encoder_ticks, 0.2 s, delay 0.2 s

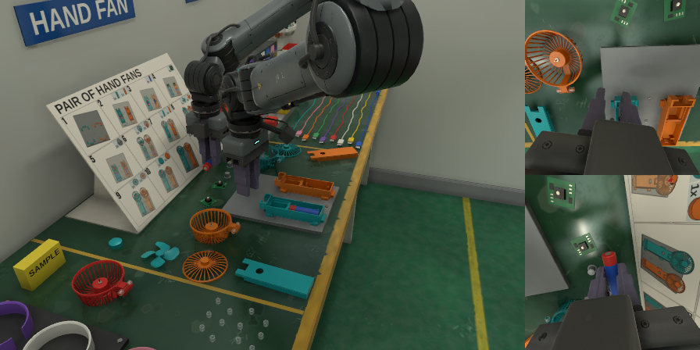R joints 14 10 -47 63 -35 -61 -11, 360 -72 49, 0 0 -100, 100 -5 0, 17. L joints -14 13 -45 90 5 -72 29, 209 61 76, 0 0 -100, -23 -97 0, 23. Torso joints 717. Base. Camera -68 736 524, 29 -81 -50, -94 -33 -2
2205,2157,1518,2759,1647,1357,1926,17,1885,2192,1534,3076,2103,1234,2374,23,717,0,0,2048

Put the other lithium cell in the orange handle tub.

2085,2191,1543,2915,1711,1284,2062,12,1974,2133,1657,2982,1958,1228,2264,23,717,0,0,2048
